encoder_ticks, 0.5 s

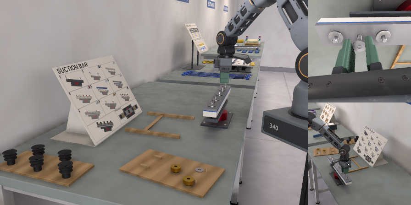R joints 90 31 101 0 49 126, 61 -468 154, 0 0 -100, 59 81 0, 21. Torso joints 541. Base. Camera 927 611 416, -41 -87 -27, -91 42 0
3070,2395,3192,2048,2604,3484,21,541,0,0,2048

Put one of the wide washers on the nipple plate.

3068,2413,3193,2048,2585,3485,0,541,0,0,2048
